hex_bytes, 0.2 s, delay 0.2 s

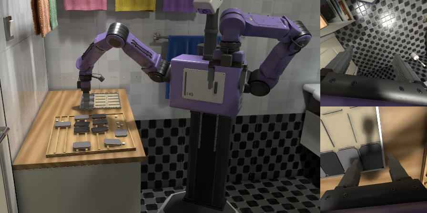R -390 554 1660, 0 100 0, 18 0 -98, 62. L 229 279 1028, 0 100 0, 92 0 -39, 94. Base. Camera 597, 1 33 95, 100 -3 0

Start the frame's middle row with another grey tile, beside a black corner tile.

7F7A337CF8017FF7F356C800800800800800800000800800800
